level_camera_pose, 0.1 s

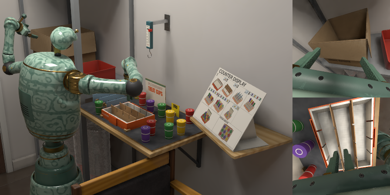R -102 893 2294, 0 100 0, -76 0 -65, 15. L -804 610 2863, 40 41 82, 63 53 -57, 110. Base. Camera 1033, 0 36 93, 100 1 0
R475723824500600500424500435015 L299653966540541582563553443110 B500500500

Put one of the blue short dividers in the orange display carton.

R473723826500600500429500430026
